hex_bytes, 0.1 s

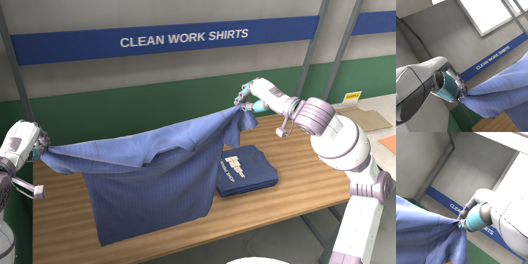R 186 577 885, -43 73 53, -46 -68 57, 0, tips 20 52 154, 29 67 156, 6 62 154. L -376 614 678, -2 72 70, 1 70 -72, 0, tips 21 -49 154, 30 -63 155, 6 -63 155. Base. Camera 1262, 5 62 78, 100 -8 0

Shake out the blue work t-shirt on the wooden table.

82C76C7DF82C8027DBFFF8008008008008008008008008008358B88017BC81F824FFF800800800800800800800800800800800800
